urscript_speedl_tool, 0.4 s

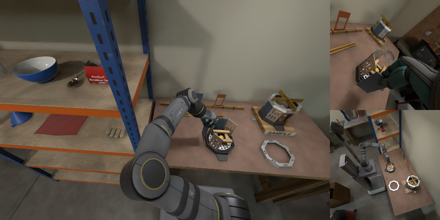R 202 518 382, 8 100 0, 99 -8 -6, 0, tips 12 32 105, 18 42 105, 4 44 106. Base. Camera 668, 0 73 68, 100 0 0

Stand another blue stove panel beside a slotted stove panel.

speedl(in_tool([-0.002, 0.001, 0.013, 0.01, -0.01, 0.02]), a=5)
rq_move(255)
set_thumb([0.000, 0.000, 0.000])
set_index([0.000, 0.000, 0.000])
set_middle([0.000, 0.000, 0.000])
set_base([0.000, 0.000, 0.000])
